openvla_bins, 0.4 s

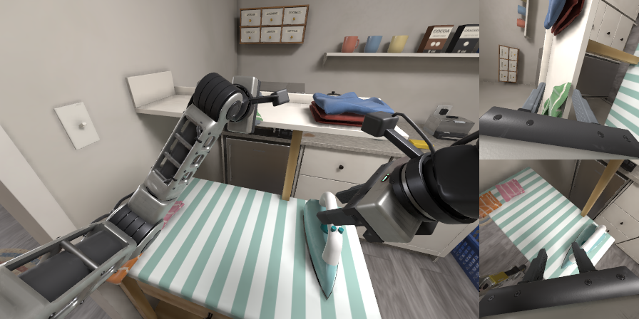R 164 81 305, -24 37 90, 77 -49 41, 49. L 47 -132 473, 39 -17 91, -13 96 24, 52. Base. Head 12 32. Camera 1378, 0 -85 -52

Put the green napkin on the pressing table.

128 128 128 128 128 128 113 125 153 128 156 125 114 107 128 128 128 128 128
